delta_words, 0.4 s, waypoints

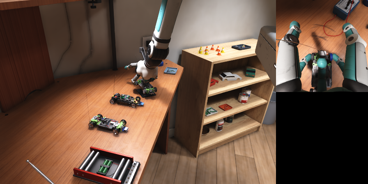R 15 425 958, -25 76 60, 78 52 -34, 89, tips 0 -97 144, 88 -28 145, 24 31 149, 13 -17 93, -37 -14 149. Camera 475, 0 46 89, 100 1 0

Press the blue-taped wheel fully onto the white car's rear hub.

R right 0 open 6t500500500i500500500m506509500r500501500l490497500
